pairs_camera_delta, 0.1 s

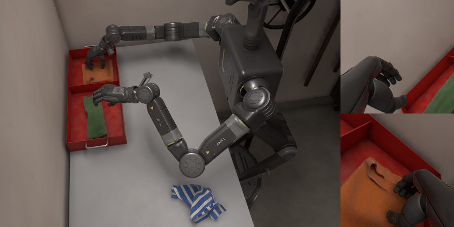R -387 -245 1732, -4 63 78, -99 9 -13, 40, tips 15 19 124, 21 75 125, 4 74 125, -13 75 122, -28 77 109. L -265 -49 1319, -52 44 73, 83 47 31, 32, tips 15 -23 124, 21 -70 125, 4 -70 125, -12 -71 122, -27 -72 109. Base. Camera 1234, 0 -62 -79

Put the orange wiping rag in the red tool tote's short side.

R: position x=-3 y=+1 z=+0 grip=+30 thumb thumb_x=+0 thumb_y=-19 thumb_z=-1 index index_x=+0 index_y=+9 index_z=+0 middle middle_x=+1 middle_y=+15 middle_z=+0 ring ring_x=+0 ring_y=+10 ring_z=+0 little little_x=+0 little_y=+9 little_z=+0 | L: position x=+0 y=+0 z=+0 rotation rx=+0.1 ry=+0.0 rz=+0.0 thumb thumb_x=+0 thumb_y=+0 thumb_z=+0 index index_x=+0 index_y=+0 index_z=+0 middle middle_x=+0 middle_y=-1 middle_z=+0 little little_x=+0 little_y=+0 little_z=+1 | base forward=+0 left=+0 turn_left=+0.0
